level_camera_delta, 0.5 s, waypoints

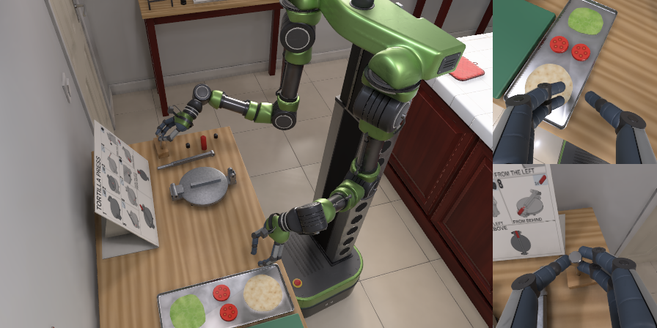R -327 1148 1194, -81 56 -19, -24 -1 97, 8, tips 0 -14 144, 12 14 146, -12 9 146. L 59 1141 646, -45 82 -35, -61 0 80, 28, tips 0 23 145, 12 -22 146, -12 -22 146. Base. Camera 2133, 1 74 67, 100 -2 0

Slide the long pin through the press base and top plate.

R515473474526478530492t500514494i500487495m500489495 L451504629500518500501t500500500i500499500m500499500
